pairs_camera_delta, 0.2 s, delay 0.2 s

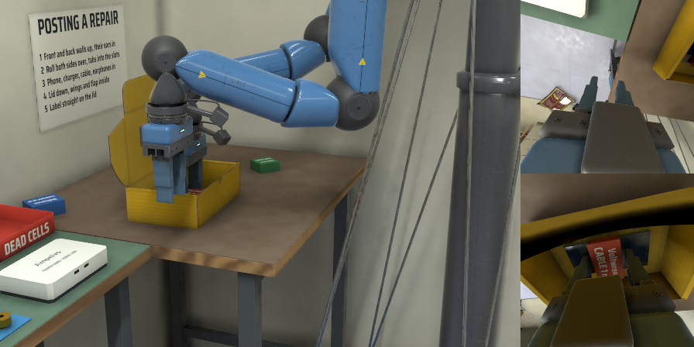R -150 42 1438, 0 96 29, 32 -28 91, 62. L -151 30 1165, 0 96 29, 32 -28 90, 35. Base. Camera 492, 0 -96 -29

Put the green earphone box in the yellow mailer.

R: position x=+1 y=-50 z=-12 rotation rx=+0.0 ry=-1.0 rz=-0.3 | L: position x=+0 y=+0 z=+0 | base forward=+0 left=+0 turn_left=+0.0
